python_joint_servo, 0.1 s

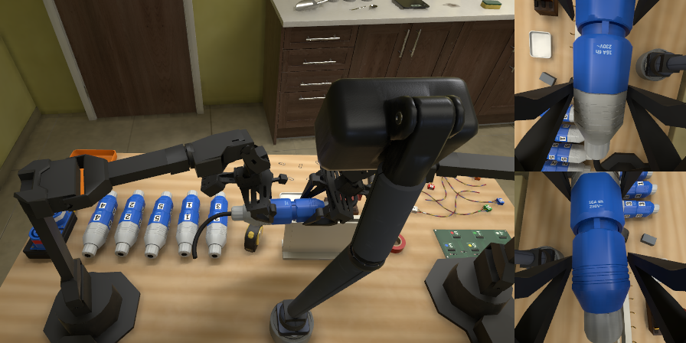R joints 72 -5 103 9 49 159, 172 -40 224, 6 56 -83, 100 -3 5, 64. L joints 73 5 84 3 76 162, 173 49 231, 2 -26 -96, -100 2 -3, 57. Camera -326 113 836, 72 -5 -70, -6 -100 2
right.servo_j([1.262, -0.085, 1.789, 0.155, 0.853, 2.776])
right.gripper.move(0.064)
left.servo_j([1.282, 0.079, 1.473, 0.056, 1.328, 2.819])
left.gripper.move(0.057)

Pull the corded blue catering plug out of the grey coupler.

right.servo_j([1.265, -0.085, 1.789, 0.156, 0.851, 2.777])
right.gripper.move(0.066)
left.servo_j([1.285, 0.081, 1.472, 0.063, 1.326, 2.819])
left.gripper.move(0.046)
